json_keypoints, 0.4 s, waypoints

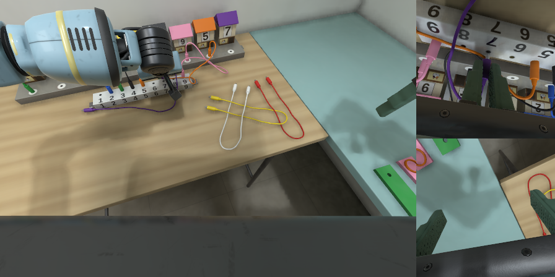R 428 -391 185, 8 1 -100, -7 100 1, 110. L 667 148 59, 60 19 -78, -31 95 0, 10. Base. Head 0 60. Camera 213 0 442, 50 0 -87, 0 -100 0
{"right": {"points": [418.7, -392.1, 304.5, 432.6, -455.6, 184.4, 423.0, -326.0, 185.2]}, "left": {"points": [595.1, 125.1, 151.8, 662.5, 162.6, 58.6, 671.8, 134.3, 58.7]}, "base": [0.0, 0.0, 0.000], "head": [0.001, 1.052]}

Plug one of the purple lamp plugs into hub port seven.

{"left": {"points": [594.9, 125.3, 139.3, 663.8, 158.2, 46.2, 670.0, 139.2, 46.3]}, "base": [0.1, 0.0, 0.000], "head": [-0.002, 1.051]}
